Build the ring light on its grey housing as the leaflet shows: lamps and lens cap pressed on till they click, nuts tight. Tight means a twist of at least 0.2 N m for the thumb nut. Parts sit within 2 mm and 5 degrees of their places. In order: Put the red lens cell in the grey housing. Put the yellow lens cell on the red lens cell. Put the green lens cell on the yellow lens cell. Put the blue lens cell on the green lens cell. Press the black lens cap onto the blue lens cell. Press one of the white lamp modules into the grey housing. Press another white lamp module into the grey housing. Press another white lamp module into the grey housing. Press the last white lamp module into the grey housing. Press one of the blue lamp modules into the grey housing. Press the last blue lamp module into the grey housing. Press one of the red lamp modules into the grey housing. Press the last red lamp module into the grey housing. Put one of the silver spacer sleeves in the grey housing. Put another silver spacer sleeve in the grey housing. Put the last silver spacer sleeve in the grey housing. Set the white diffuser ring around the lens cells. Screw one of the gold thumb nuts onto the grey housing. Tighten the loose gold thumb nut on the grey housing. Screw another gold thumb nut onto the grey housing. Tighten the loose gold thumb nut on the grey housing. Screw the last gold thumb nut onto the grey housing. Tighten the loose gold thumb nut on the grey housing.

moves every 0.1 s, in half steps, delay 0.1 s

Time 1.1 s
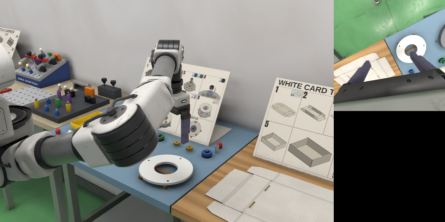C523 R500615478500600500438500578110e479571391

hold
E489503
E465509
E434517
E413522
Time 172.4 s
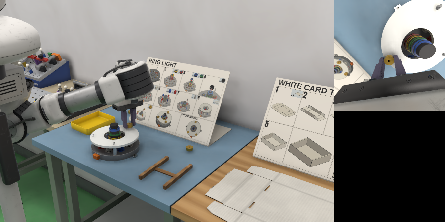C523 R461652574500600500420500440026e475577487

R500500500500492500500
R502500499500454500500
R502500499500410500500e509530495
R500500500500388500500
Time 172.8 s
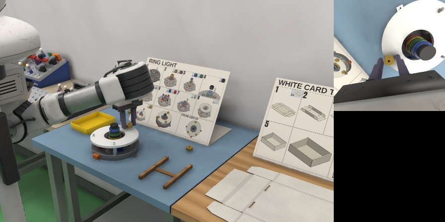C523 R461653574500600500428500431035e475578487

R500500500500384500500
R500500500500384500500
R500500500500382500500
R503500500500382500500
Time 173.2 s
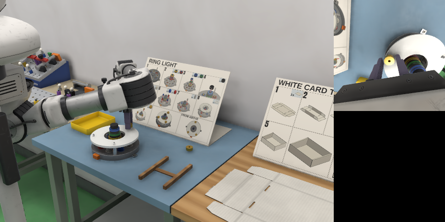C523 R460653574500600500501500400035e477584486

R501500502502384499500
R500500500502384499500
R500500500500384500500
R500500500500384500500
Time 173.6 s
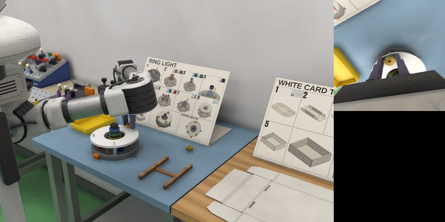C523 R461653574500600500575500434035e478588486

R500500500500382500500
R500498500500382500500
R500500500500384500500e503520500
R500500500500384500500
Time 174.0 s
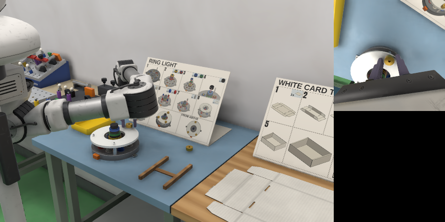C523 R461652574500600500599500512035e478591486

R500500500500384500500
R500500500500382500500
R500500500500382500500
R500500500500384500500
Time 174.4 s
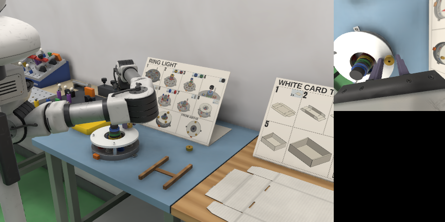C523 R461653574500600500558500582035e479595486

R500500500502384499500
R500500500500384500500
R502500499500382500500
R500500500500382500500
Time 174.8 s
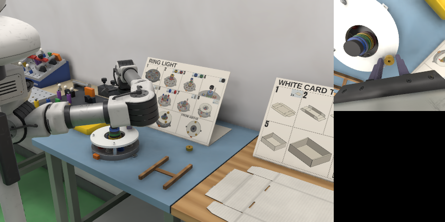C523 R461653574500600500478500598035e479597486

R500500500500384500500
R500500500500384500500e501518502
R500500500500390500500
R500502500500430500500
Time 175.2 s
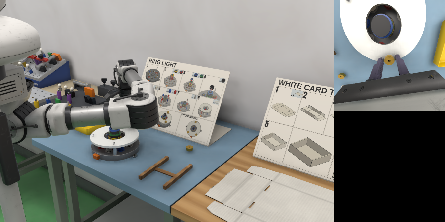C523 R461652574500600500413500549035e479599486

R500500500500472497500
hold
R500500500500500500500
hold
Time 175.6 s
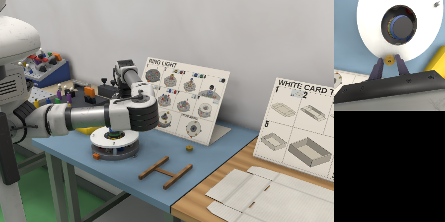C523 R461653574501600500402501519035e479600486

R500500500500500500465
hold
hold
hold
hold
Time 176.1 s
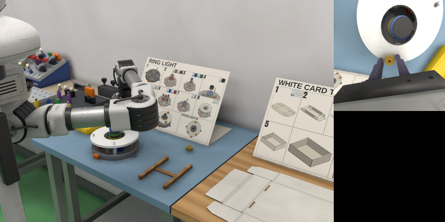C523 R461653574500600500402500519028e479600486

hold
R501500502500508500500
R501500502500548500500
R501500502500590500500
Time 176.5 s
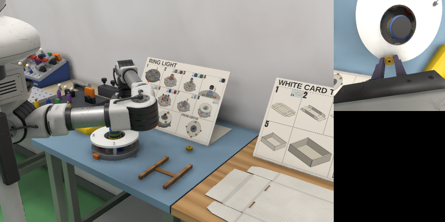C523 R460653574500600500403500524025e479600486

R500500500500612500500
R500500500501616502500
R500500500501616502500
R500500500501616502500
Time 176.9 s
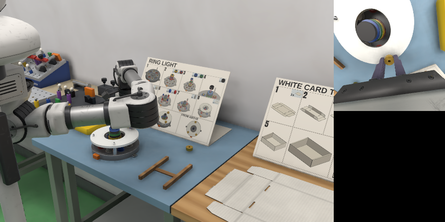C523 R461653574500600500449500586024e479598486

R500500500501618502500
R500500500501618502500e499494498
R500500500500616500500
R498500501500616500500
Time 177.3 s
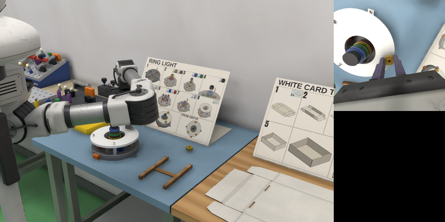C523 R461653574500600500529500596024e479596486

R498502501500618500500
R498502501500618500500
R498502501500616500500e500492497
R498502501500616500500
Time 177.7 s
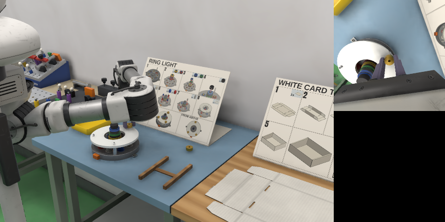C523 R461653574500600500591500542024e479593486

R500502503500616500500
R500502503500618500500
R500502503500618500500
R500502503500616500500
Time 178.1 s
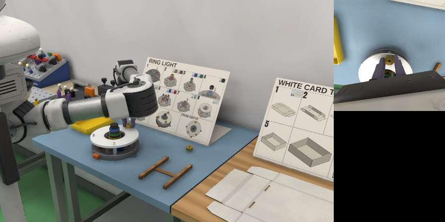C523 R461653574500600500592500461024e478590486

R501502502500616500500
R501502502500616500500e497486500
R501502502500618500500
R501502502500618500500
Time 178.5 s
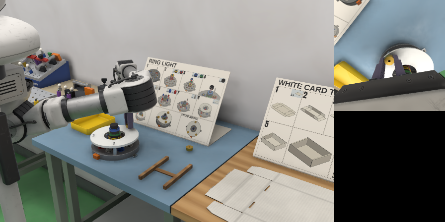C523 R461653574500600500533500406024e477586486

R500502500500616500500
R500502500500616500500
R500502500500618500500e494480502
R500504500500610500500
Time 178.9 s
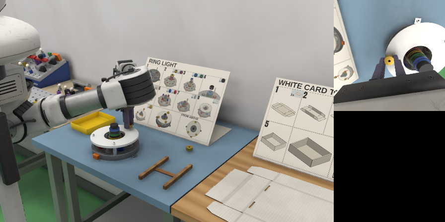C523 R461653574500600500452500412024e476581486

R500502500500570500500
R500502500500528500500
hold
hold
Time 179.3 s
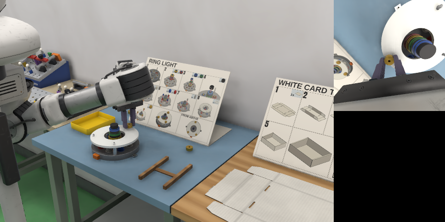C523 R461653574500600500420500440024e475578486

R500502500500498500511
hold
hold
hold
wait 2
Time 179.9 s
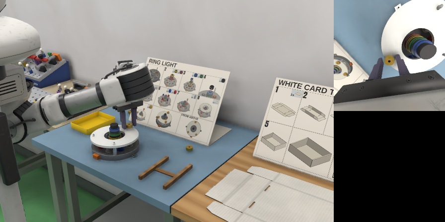C523 R461653574500600500420500440035e475579486

R499500498500492500500
R500500500500454500500
R500500500500412500500
R500500500500388500500
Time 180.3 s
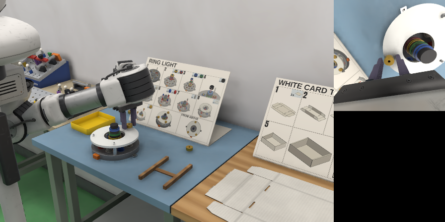C523 R461653574500600500435500424035e476579486

R500500500500384500500
R500500500500382500500
R501500502500382500500
R502500499502384499500e506528498
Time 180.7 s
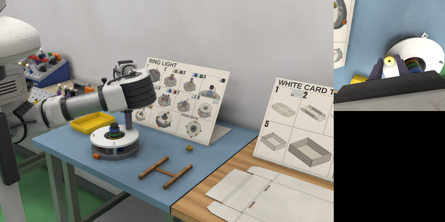C523 R460653574500600500513500401035e477584486

R500500500502384499500
R500500500500384500500
R500500500500382500500
R500500500500382500500
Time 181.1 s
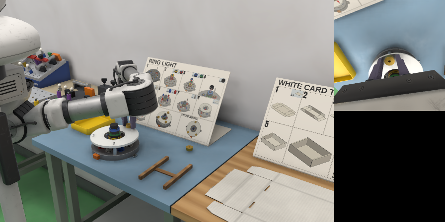C523 R461653574500600500582500443035e478589486

R500500500500384500500
R500500500500384500500
R500500500500384500500
R500500500502384499500
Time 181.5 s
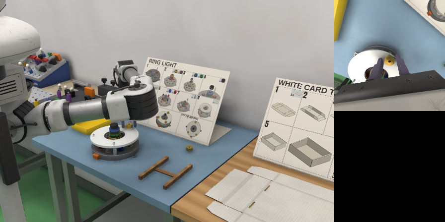C523 R461653574500600500597500523035e478592486

R501500502502382499500
R500500500500382500500
R500500500500384500500e501518502
R500500500500384500500
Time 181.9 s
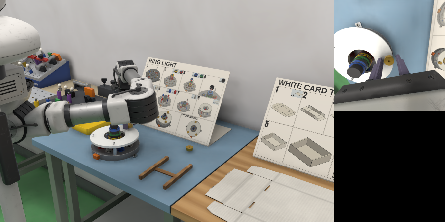C523 R461653574500600500548500588035e479595486

R502500499500384500500
R500500500499382498500
R500500500499382498500
R500500500500384500500
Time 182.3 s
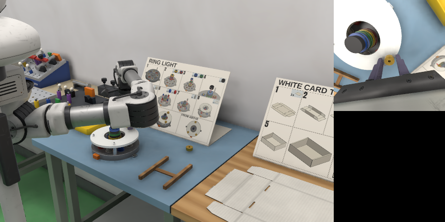C523 R461653574500600500467500594035e479598486

R500500500500384500500
R500500500500384500500
R500500500500390500500
R500500500500430500500
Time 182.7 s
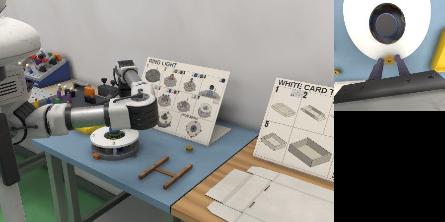C523 R461653574500600500408500540035e479599486

R500500500500472500500
hold
hold
R500500500500500500465
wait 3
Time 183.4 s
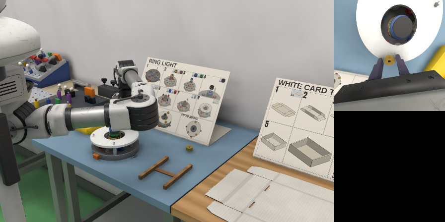C523 R461653574500600500402500519035e479600486

hold
hold
R502500499500508500500
R500500500500546500500
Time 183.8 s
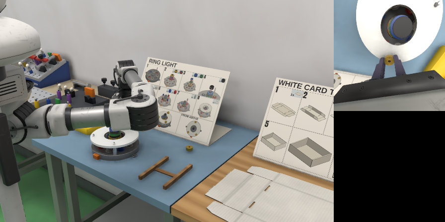C523 R461653574500600500402500519024e479600486

R500500500500590500500e500496500
R500502500500612500500
R500502500500616500500
R500502500500616500500
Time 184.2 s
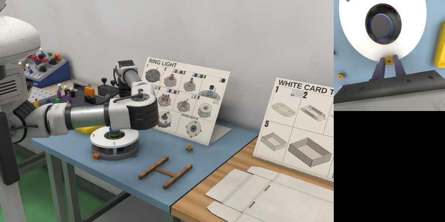C523 R461653574500600500424500565024e479599486

R500502500500616500500
R500502500500616500500e500496497
R500502500500616500500
R500502500500616500500
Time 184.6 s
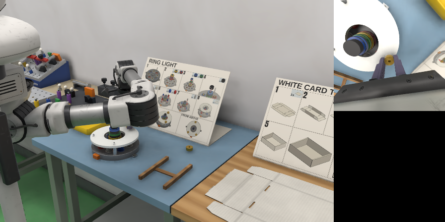C523 R461653574500600500497500600024e479597486

R500502500501616502500
R500502500501616502500
R500502500501616502500
R500502500500616500500
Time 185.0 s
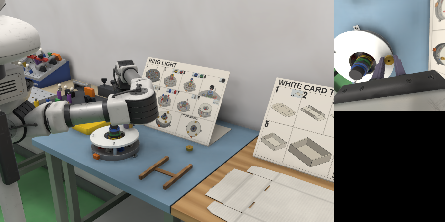C523 R461653574500600500572500569024e479595486

R500502500500616500500
R498502501500616500500
R500502500500616500500e498492501
R500502500501616502500
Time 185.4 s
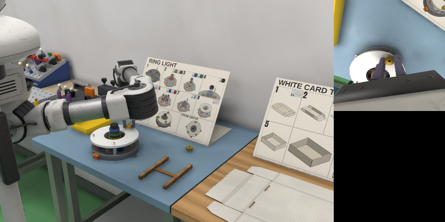C523 R461653574500600500600500494024e478591486

R500502500501616502500
R500502500500618500500
R500502500500610500500
R500502500500570500500
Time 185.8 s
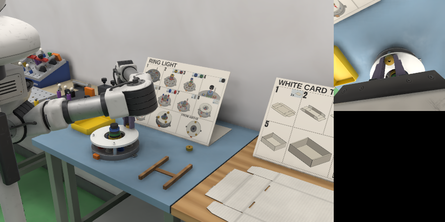C523 R461653574500600500563500422024e478588486

R500502500500530500500
hold
hold
R501502502500502500511
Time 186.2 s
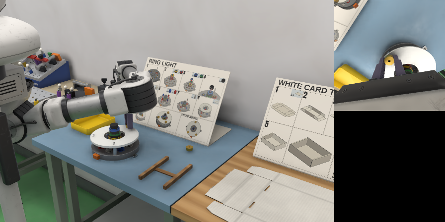C523 R461653574500600500536500407024e478587486

hold
hold
hold
hold
R500500500
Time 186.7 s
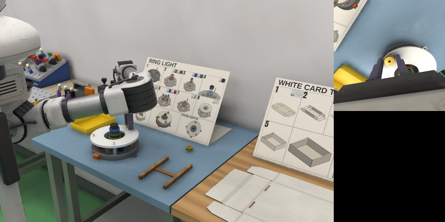C523 R461653574500600500535500406035e478587486

hold
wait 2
R502482499500498500510
R506466498500492500500
R528466489500468500500
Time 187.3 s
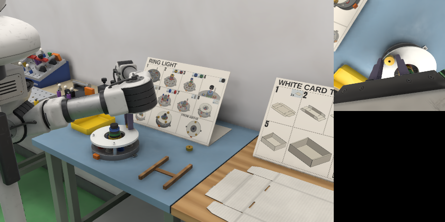C523 R461652574500600500535500406035e477586486

R550480481500444500500
R564498477498428501500
R567510477500424500500
R569514476500422500500
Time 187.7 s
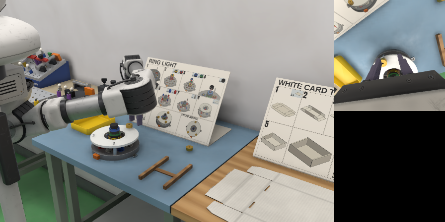C523 R469647571500600500565500424045e477587481

R570514474500420500500
R570516474500420500500
R569516476500422500500
R569516476502422499500
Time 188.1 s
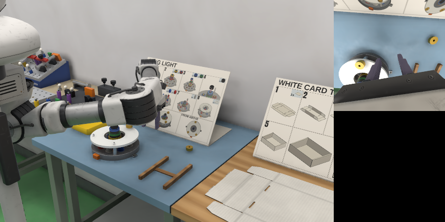C523 R484650565500600500596500470045e478592475

R569514476502420499500
R569516476500420500500
R569514476499420498500
R569516476500422497500
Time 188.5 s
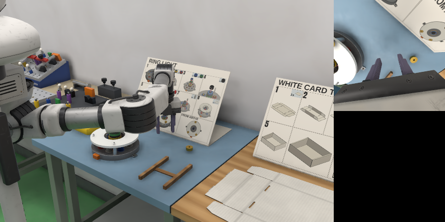C523 R498654560499600500596501526045e478596472

R569516476502422499500
R567520477500424500500
R563524478500428500500
R544532484500448500500
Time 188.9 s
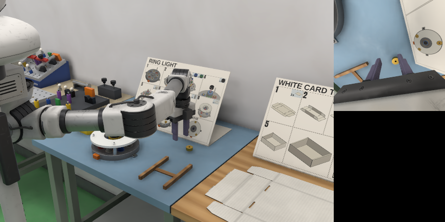C523 R512657555500600500568500573045e478599471

R523534490502470499500
R510522497
R504508499500496500500
R500500500
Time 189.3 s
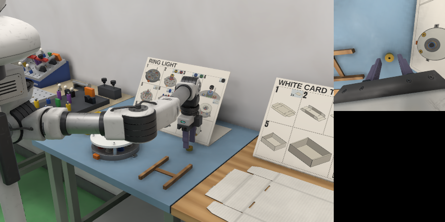C523 R519663552500600500547500588045e478602471

hold
hold
hold
R500508500500496500500
R500516500500494500500
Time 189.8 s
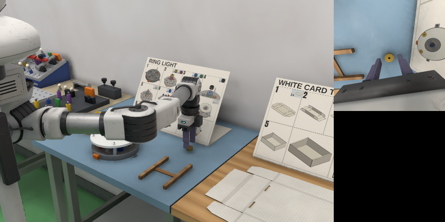C523 R519663552499600500546500589045e478602472

R500522500
R500520500500498500500
R500514500
R500508500
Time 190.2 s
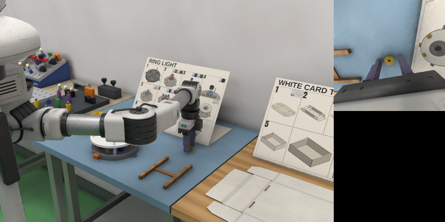C523 R519667552499600500544500590045e478604472

hold
hold
R500500500500500500460
R500500500500500500460
R500500500500500500460
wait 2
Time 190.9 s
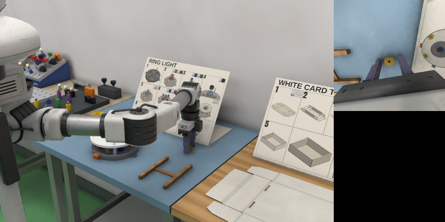C523 R519668552499600500544500590045e478605472

R500500500500500500470
hold
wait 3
R496484498500496500500
R485466497502488499500
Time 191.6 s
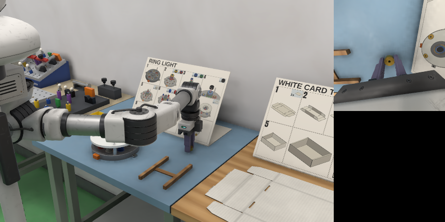C523 R519668552499600500544500590026e478605472

R455454491500468497500e495482473
R426454484499450498500
R407462480500436500500
R397468478498428501500
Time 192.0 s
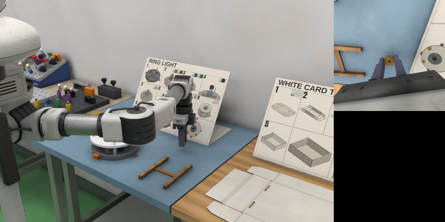C523 R510660551501600500524500597026e477601466

R394472478498426501500
R394474478498426501500
R394474478498426501500
R394472478498426501500
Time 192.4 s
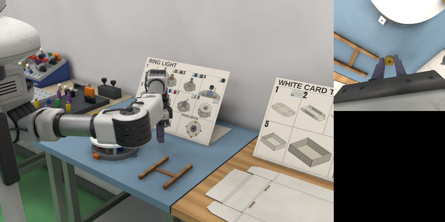C523 R489654546501600500473500596026e475598457

R392472479498426501500
R394474478498426501500
R397480478498426501500
R404488480500432500500
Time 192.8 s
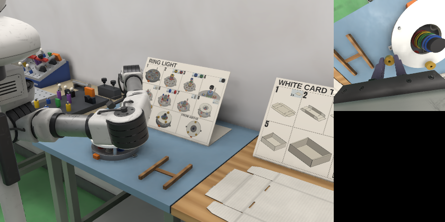C523 R467648542501600500428501569026e473596452

R427504486501450502500
R455516491500470503500
R480516496498486501500
hold
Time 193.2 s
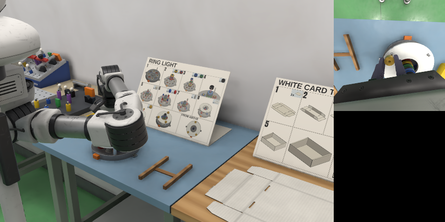C523 R451648539500600500408500539026e472597451

hold
hold
R496506501
R493512501
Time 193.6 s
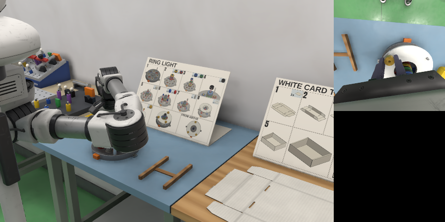C523 R451649539500600500407500537026e473597452

R494514502
R498512501
R500510500
R500506500
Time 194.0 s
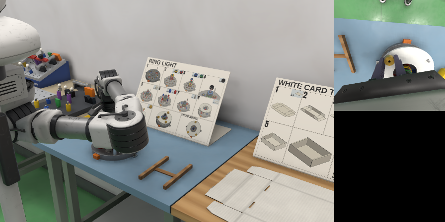C523 R450652539500600500407500537026e473598452

hold
hold
R498506501501544502500
R498506501501588502500e499494498
R498506501501610502500
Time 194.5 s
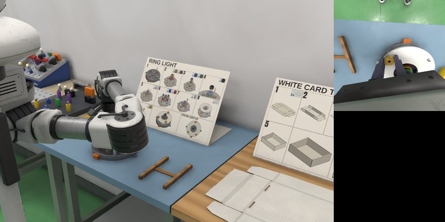C523 R450652539500600500411500546026e473598452

R498506501501612502500
R498506501501614502500
R498506501500614500500
R498506501501614502500
